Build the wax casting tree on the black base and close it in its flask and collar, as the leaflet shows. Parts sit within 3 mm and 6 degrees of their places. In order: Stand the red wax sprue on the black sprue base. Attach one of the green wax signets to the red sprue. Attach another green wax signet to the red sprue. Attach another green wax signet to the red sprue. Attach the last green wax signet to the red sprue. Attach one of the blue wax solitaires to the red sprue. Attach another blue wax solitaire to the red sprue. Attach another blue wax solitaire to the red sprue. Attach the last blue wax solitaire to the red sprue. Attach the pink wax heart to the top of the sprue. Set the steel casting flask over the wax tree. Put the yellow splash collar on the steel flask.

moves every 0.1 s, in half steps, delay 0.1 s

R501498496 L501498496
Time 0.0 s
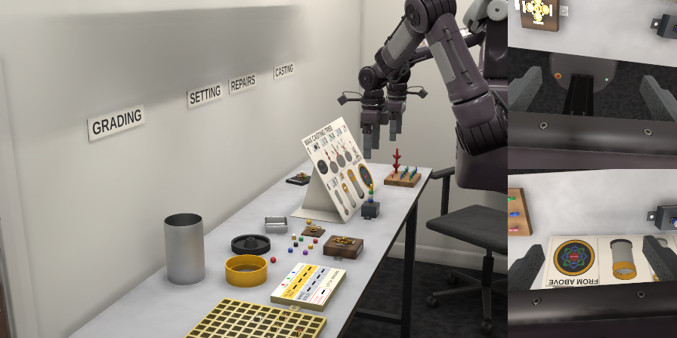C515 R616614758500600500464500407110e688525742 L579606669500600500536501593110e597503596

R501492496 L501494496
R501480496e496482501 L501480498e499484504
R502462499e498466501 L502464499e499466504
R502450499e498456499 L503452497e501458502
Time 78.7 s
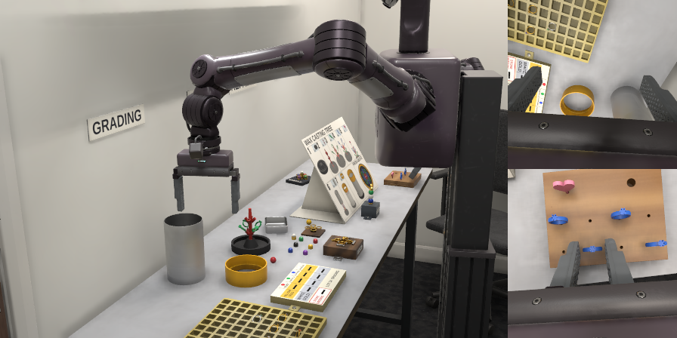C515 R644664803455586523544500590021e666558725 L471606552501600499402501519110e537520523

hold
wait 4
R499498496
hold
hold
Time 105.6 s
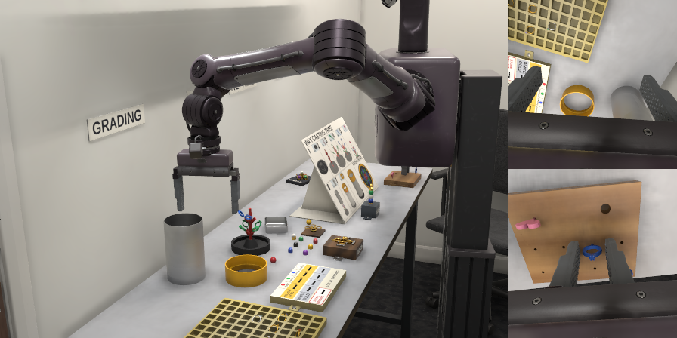C515 R641664814500600500545500590028e639552750 L471606552501600499402501519110e537520523

hold
hold
hold
hold
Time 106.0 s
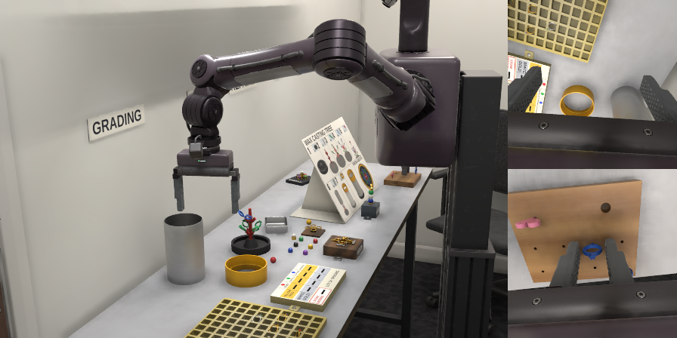C515 R641664814500600500544500590022e639552750 L471606552501600499402501519110e537520523

hold
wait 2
R502484499
R501468498
R498460493499498502500
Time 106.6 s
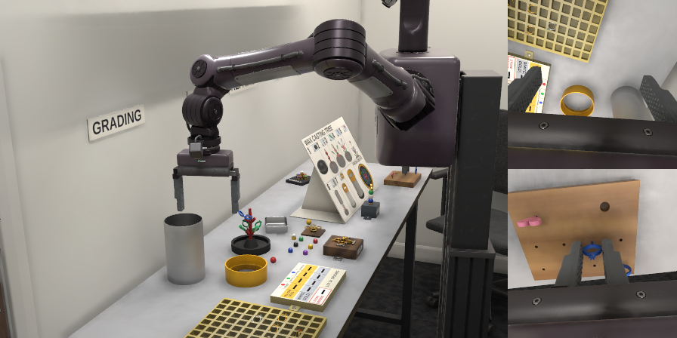C515 R641663814500600500545500590021e639551750 L471606552501600499402501519110e537520523

R492456483497498503500
R474448459493496509500e534474474
R454442435490492514500
R440438417487488517500
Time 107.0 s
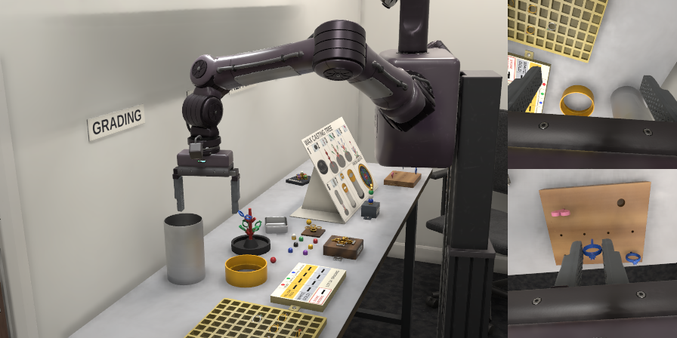C515 R636652809496600497542505591021e645546746 L471606552501600499402501519110e537520523

R432438404484486520500
R426440400481484524500e538478461
R422442401481482524500e536488462
R419444402480482526500
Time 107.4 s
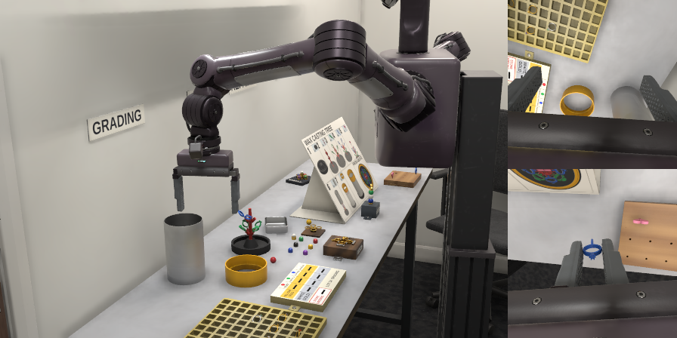C515 R621638788482597484530521593021e654538736 L471606552501600499402501519110e537520523

R422444401480480528500
R422444401482480528500e518484472
R420446401482478528500e515486477
R418448400484476529500
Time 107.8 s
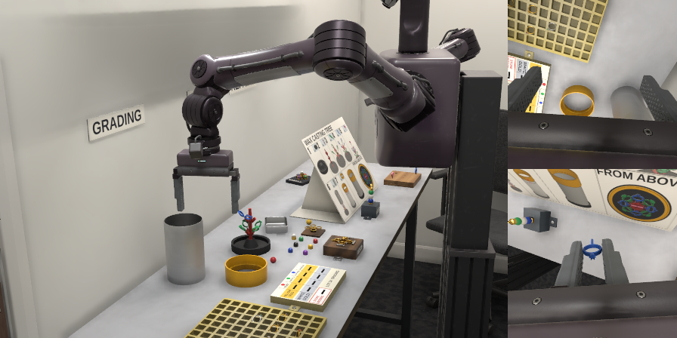C515 R603626767467589468510537592021e660535729 L471606552501600499402501519110e537520523

R418448402484476529500
R418450402486476529500
R417452404487476530500e510532494
R415452403489474530500e508540502
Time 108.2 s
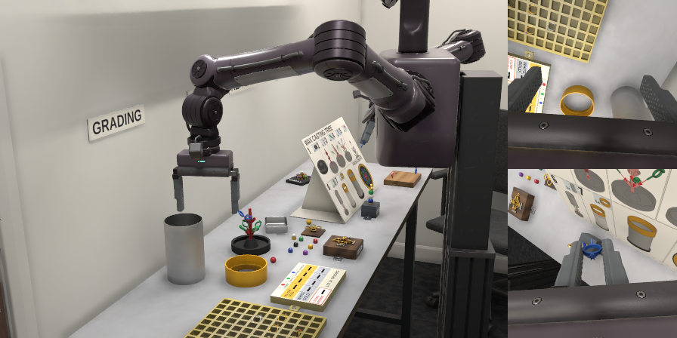C515 R585615746458577452484545588021e663536725 L471606552501600499402501519110e537520523

R415456403492474529500e502542509
R415458405492474527500e496542520
R414462407495472526500e484546533
R412466409499472527500e472544542
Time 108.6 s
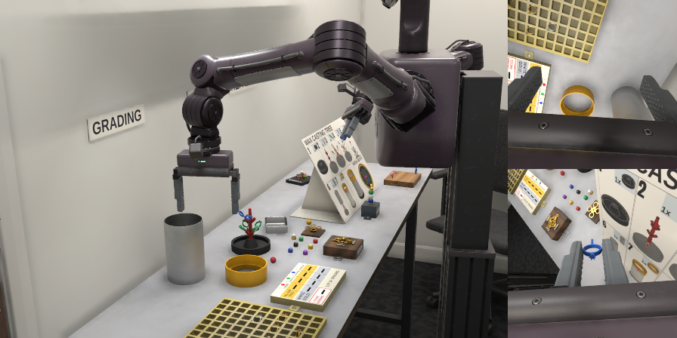C515 R566606726454565440458544579021e664544727 L471606552501600499402501519110e537520523

R410470408501474525500e462542554
R410476408502474523500e442534565
R409484410505472520500e418522577
R406492413509472519500e394510582
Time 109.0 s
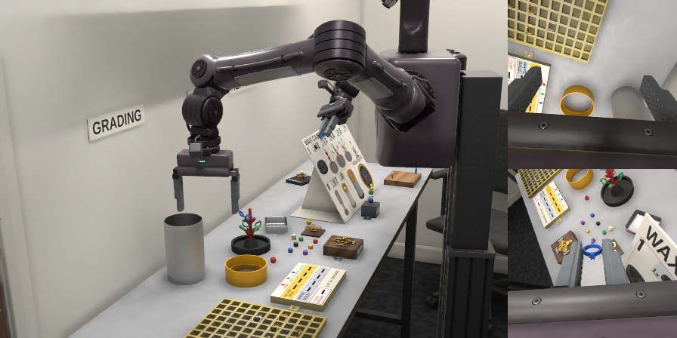C515 R546601706457559431436534569021e655553738 L471606552501600499402501519110e537520523

R405498415509474519500e376506577
R405510417512474518500e357498572
R406524420515472515500
R407538424515472513500
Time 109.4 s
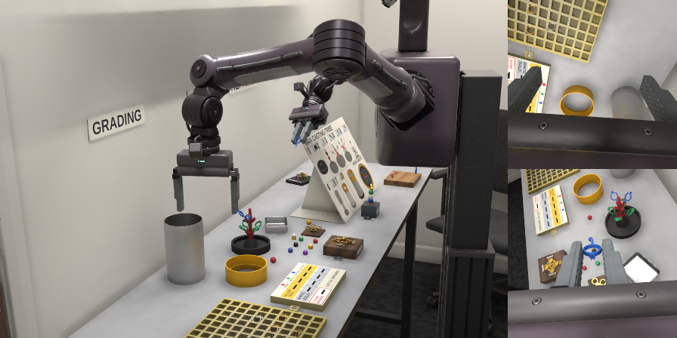C515 R525602687465560428419519555021e629554755 L471606552501600499402501519110e537519523

R409552431518474511500
R416570437518474509500
R424584445519474507500
R432596454519474505500
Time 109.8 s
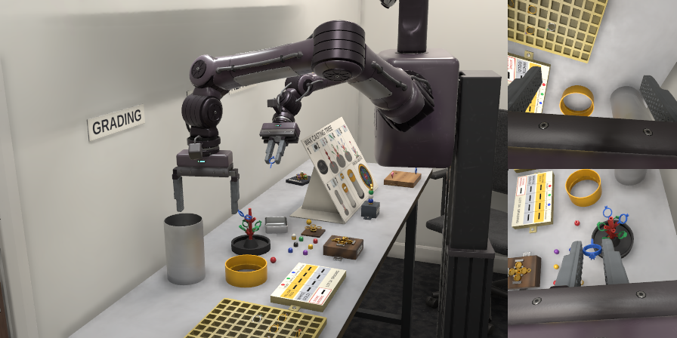C515 R505615673476567430408507538021e592554759 L471606552501600499402501519110e537520523

R443604459518476503500
R459598468516480502500e397520452
R474582474513484504500e423516457
R486556482508492502500
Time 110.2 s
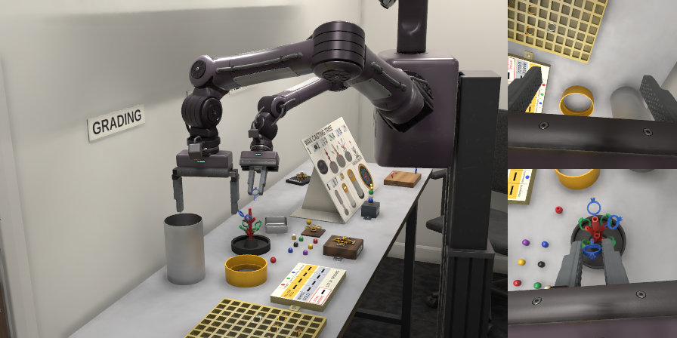C515 R494636664487575435402501522021e566559750 L471606552501600499402501519110e538520522

R496532484504498501500
R500514492
hold
R501500502500500500500
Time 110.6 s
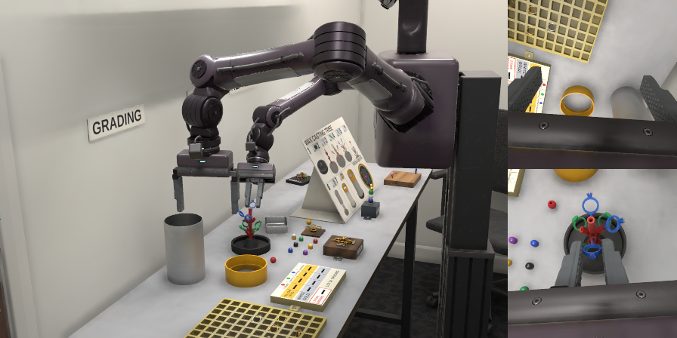C515 R492642661488577437402500519021e560561746 L471606552501600499402501519110e538520522

hold
hold
R502504501
R501508498499502502500
